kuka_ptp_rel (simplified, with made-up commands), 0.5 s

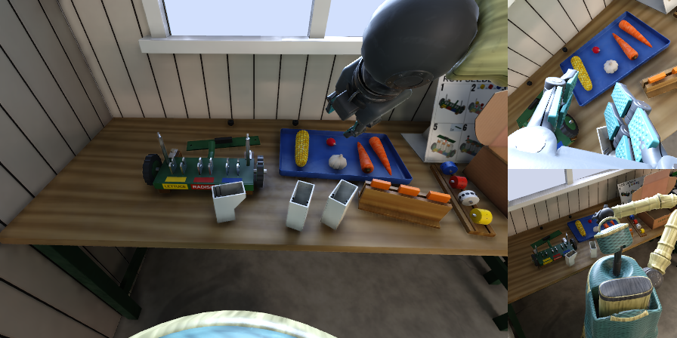R joints 134 36 84 133 84 79 139, 563 10 282, 70 12 -71, -42 -74 -53, 49. Torso joints 419. Base. Camera 127 31 495, 69 28 -67, 38 -93 0

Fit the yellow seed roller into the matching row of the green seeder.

PTP_REL {A1 -4.82, A2 15.09, A3 -4.35, A4 -1.56, A5 8.20, A6 -0.03, A7 -5.96}
GRIP(48.1)
SET_torso({t1 1.7})
